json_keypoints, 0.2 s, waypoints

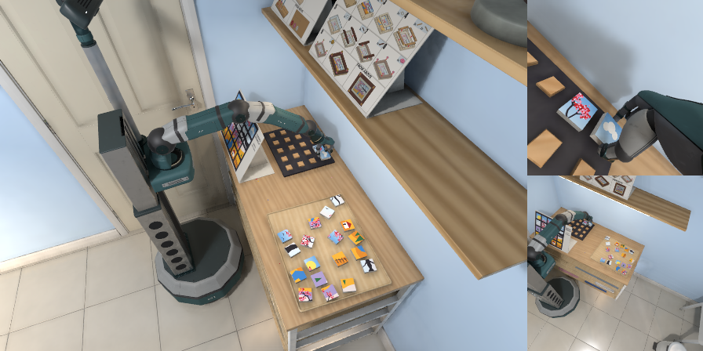R 805 -78 46, -5 -5 -100, 100 -5 -5, 29, tips 15 16 124, 15 77 126, 6 44 67. Base. Camera 162 -1058 1227, 19 62 -76, 93 -36 -6
{"arm": {"points": [810.8, -72.0, 165.6, 779.8, -76.5, 47.2, 829.2, -79.0, 44.7], "thumb": [14.9, 15.9, 124.4], "index": [15.1, 77.0, 125.6], "middle": [6.4, 43.8, 67.3]}, "base": [0.0, 0.0, 0.000]}

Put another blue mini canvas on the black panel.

{"arm": {"points": [812.0, -74.6, 159.6, 788.1, -79.4, 40.8, 823.3, -81.2, 39.0], "thumb": [15.5, 21.1, 123.6], "index": [16.1, 71.6, 124.6], "middle": [6.3, 43.8, 67.2]}, "base": [0.3, 0.0, 0.000]}
